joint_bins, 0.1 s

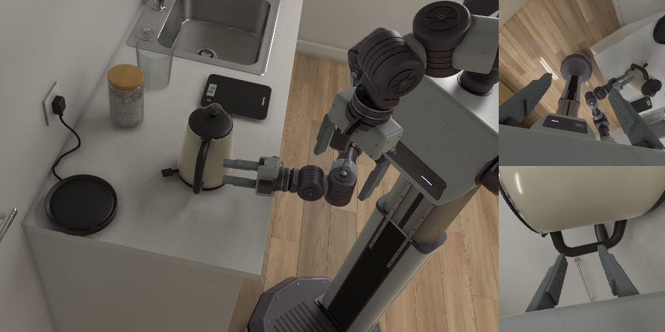R joints -26 12 -35 121 80 0 87, 339 -337 135, 73 -68 -8, -5 7 -100, 54. L joints 161 4 -123 105 -40 62 -162, 378 -2 522, 0 0 -100, 0 -100 0, 104. Torso joints 918. Camera 926 301 1163, -48 -45 -75, -80 59 16

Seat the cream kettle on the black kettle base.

125 125 133 125 122 131 132 132 128 128 128 128 128 128 128 255 128
